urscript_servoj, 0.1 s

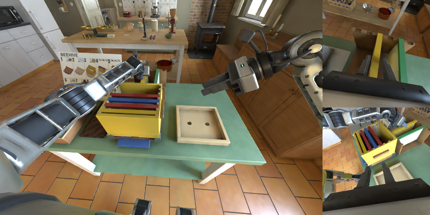R joints 52 41 -31 112 -85 83 -24, 435 -90 300, 13 75 -64, 99 -17 0, 32. L joints 66 20 -56 49 -150 51 36, 745 230 152, 75 7 -66, 10 -100 0, 33. Torso joints 439. Base. Head 9 46. Camera 119 13 513, 69 11 -72, 16 -99 0
servoj([0.9090, 0.7196, -0.5371, 1.9513, -1.4899, 1.4412, -0.4191]) # right
rq_move(180) # right
servoj([1.1528, 0.3443, -0.9830, 0.8580, -2.6122, 0.8825, 0.6357]) # left
rq_move(178) # left
set_torso([0.439])
set_base([0.000, 0.000, 0.0000])
set_head([0.1556, 0.8024])

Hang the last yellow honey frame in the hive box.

servoj([1.1371, 0.3345, -0.9883, 0.8329, -2.6217, 0.8502, 0.6408]) # left
set_base([0.000, 0.000, 0.0002])
set_head([0.1530, 0.8019])
